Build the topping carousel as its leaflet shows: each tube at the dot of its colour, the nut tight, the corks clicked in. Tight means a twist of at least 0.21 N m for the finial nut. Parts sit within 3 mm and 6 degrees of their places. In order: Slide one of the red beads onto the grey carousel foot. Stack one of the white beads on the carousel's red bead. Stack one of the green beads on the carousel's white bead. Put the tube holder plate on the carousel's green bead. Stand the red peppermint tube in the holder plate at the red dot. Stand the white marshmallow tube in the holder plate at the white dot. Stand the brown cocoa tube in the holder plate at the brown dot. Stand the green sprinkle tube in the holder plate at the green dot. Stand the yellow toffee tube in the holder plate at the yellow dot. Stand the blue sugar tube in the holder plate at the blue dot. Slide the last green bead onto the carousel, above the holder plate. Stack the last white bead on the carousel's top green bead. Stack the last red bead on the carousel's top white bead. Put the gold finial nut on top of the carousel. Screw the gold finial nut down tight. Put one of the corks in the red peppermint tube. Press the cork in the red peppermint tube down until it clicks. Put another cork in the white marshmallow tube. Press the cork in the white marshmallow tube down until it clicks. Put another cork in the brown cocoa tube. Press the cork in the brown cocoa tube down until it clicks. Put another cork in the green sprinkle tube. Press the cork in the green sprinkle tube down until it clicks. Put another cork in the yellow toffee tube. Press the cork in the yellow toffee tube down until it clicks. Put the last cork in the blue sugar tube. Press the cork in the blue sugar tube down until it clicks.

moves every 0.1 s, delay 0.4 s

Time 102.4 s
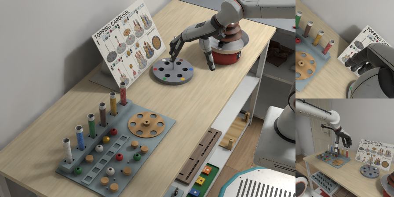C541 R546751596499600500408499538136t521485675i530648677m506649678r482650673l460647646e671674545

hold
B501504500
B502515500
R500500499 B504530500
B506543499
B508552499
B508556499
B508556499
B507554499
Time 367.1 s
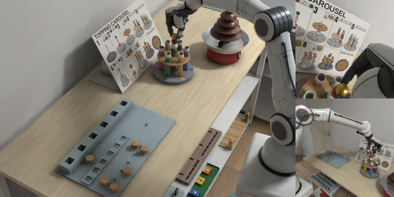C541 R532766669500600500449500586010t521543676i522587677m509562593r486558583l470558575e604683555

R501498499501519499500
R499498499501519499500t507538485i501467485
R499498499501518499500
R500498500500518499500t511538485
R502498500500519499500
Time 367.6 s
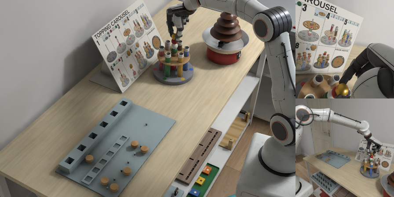C541 R533766669500600499468500595009t519544676i529586677m509564589r486561580l469560573e602683554

R503498500501519499500t515539485i506468486
R502498500501519499500
R502498500500518499500
R501498500500517499500t516539485
R501498500500516499500
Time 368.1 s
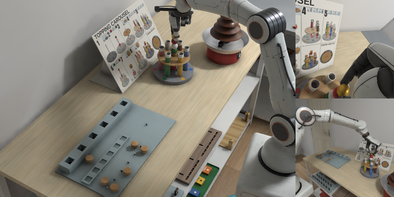C541 R532767669499600500502500600009t514544675i522585676m509564589r486561580l469560573e597685555

R501498500500515499500t519539485
R501498500500513499500t521539485i501469486
R501498500500512499500
R501498499500510499500t523539484
R501498499500507500500
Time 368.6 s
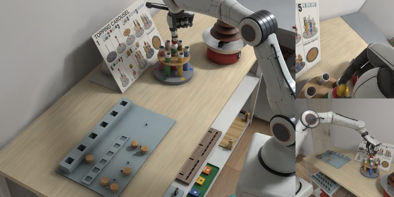C541 R532767669499600500533500594008t512545675i527584677m509564589r486561580l469560573e591690558

R502498499500505500500
R502498499499505499500t523540484i503469487
R501498499499505499500
R501498499500505500500t525540483
R501498499500505500500
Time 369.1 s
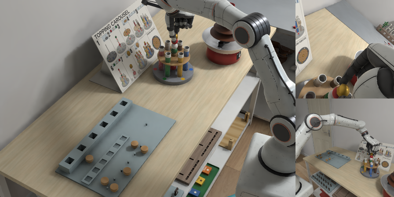C541 R532767670499600501548500588009t513545675i525585677m509564589r486561580l469560573e588693560

R500498500500505500500
R500498500500505500500
R500498500500505500500t526541483i502469486
R500498500500505500500
R501499499500499500500
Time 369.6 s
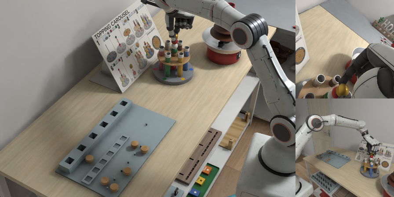C541 R532766669500600500554500584009t514545675i527585677m509564589r486561580l469560573e586695561

Ri505471488
hold
hold
hold
R501499499500500500500
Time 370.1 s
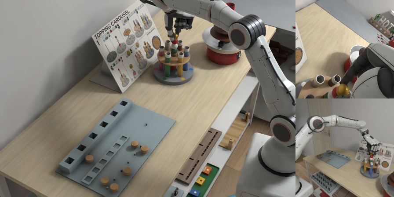C541 R532766669500600500555500584010t520543676i523586677m509564589r486561580l469560573e586695561

hold
hold
hold
R501499499500500500500
hold
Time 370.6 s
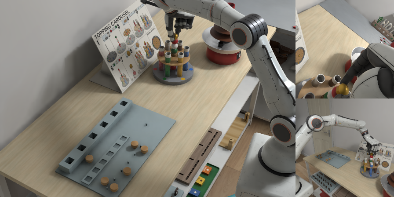C541 R532766669500600500553500585010t521543676i522586677m509564589r486561580l469560573e587694561

hold
hold
Rt514531489i504477491
Rt505511498i501492498
Rt500499500i500501500
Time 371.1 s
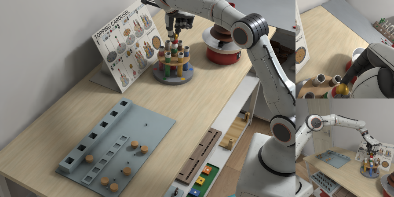C541 R532766669500600500551500586010t522543676i522586677m509564589r486561580l469560573e587694561

hold
Rt501499500i499502500
Rt501499500
Rt501494500i499506500m500499502r500499502l500499502
Rt501488499i500514500m500500503r500500505l500500504
Rt500491500i500512501m500498510r500499506l500498505
Rt500497500i500505501m500500508r500499504l501497508
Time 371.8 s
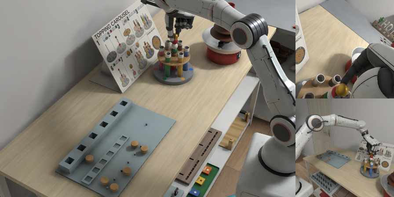C541 R532766669500600500553500585015t521540677i522589677m509564589r486561580l469560573e587694561

Rm499500509r500496506l501497505
Rm499500507r500497505l501498504
Rm500500503r500498505l501500502
Rm500500503l501500502
Rr500500502
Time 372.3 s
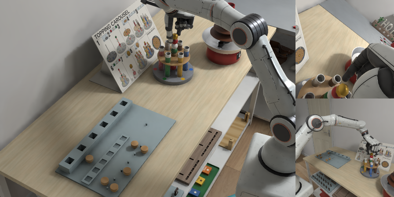C541 R532766669500600500553500585030t522531676i521602678m509563600r486558588l469556581e587694561

R500497499t500502500i500496499r500501502l500500501
R500488499500503500500t500503500i500495499r500501501
R499478497501503500500t501515497i502484496m500500497r500501498l500500498
R496476490501500500500t500503500i500498500m500500501r499500500l501500500
R492480482501498499500t500510498i501492498m500500499r500500499l501500499
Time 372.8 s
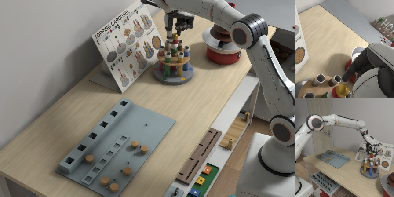C541 R532766669500600500553500585028t522532676i522601678m509562605r486557593l470556584e587694561

R487487470501496498500t499495502i499506502m500500502r500500502l500500501
R483494459501495498500t500507499i500493499m500500499r500500499l500500499
R480499452501495498500t499494501i498505501m500500502r500500501l500500501
R481504451500496498500i499504501m500500501
R481508449499497498500
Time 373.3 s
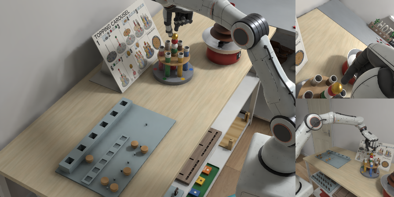C541 R529757662501600502553498585013t522542675i523591676m509562604r486557593l470556584e587691556

R482509450498498498500
R482510449498498499500
R483510450498498499500
R484510449497498498500
R483511449497498498500
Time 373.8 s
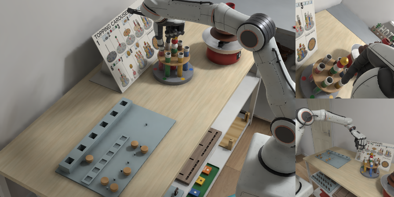C541 R518759635505600503546495589021t521537676i522596678m509562605r486557594l470556584e588684543

R483511451497499499500
R484512450497499499500
R484512450497498499500
R484512450498498498500
R483512450498499498500
